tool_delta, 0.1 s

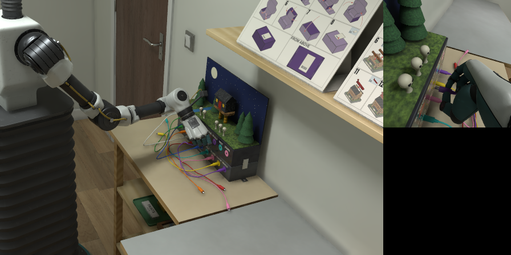R 141 967 1661, 39 90 17, 40 0 -92, 0, tips 17 35 106, 19 56 108, 6 45 63, -10 43 55, -22 42 51. Base. Camera 1067, 4 47 88, 100 -8 0

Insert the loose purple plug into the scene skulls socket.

R506500503500500501499t501505498i501495497m500500500r500500500l500500500 B500500500
